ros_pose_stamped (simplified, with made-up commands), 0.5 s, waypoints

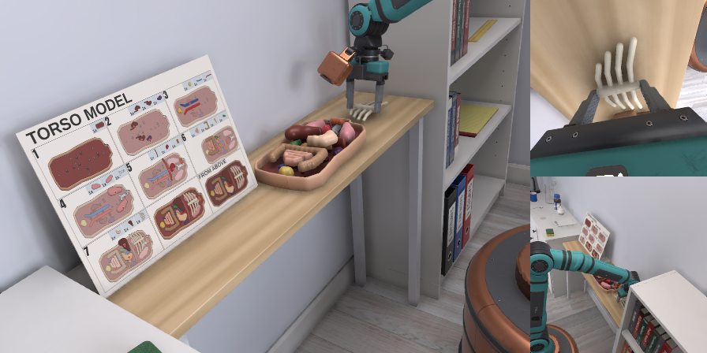R 562 -275 784, 8 19 -98, -92 39 0, 72. Camera 411 1032 1292, 29 -83 -47, -96 -26 -13
pose: {position: {x: 0.5615, y: -0.2755, z: 0.7836}, orientation: {x: -0.547, y: 0.831, z: 0.057, w: 0.084}}
gripper: {position: 0.0724}

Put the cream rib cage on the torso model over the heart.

pose: {position: {x: 0.5912, y: -0.2130, z: 0.8392}, orientation: {x: -0.281, y: 0.957, z: 0.021, w: 0.076}}
gripper: {position: 0.0708}
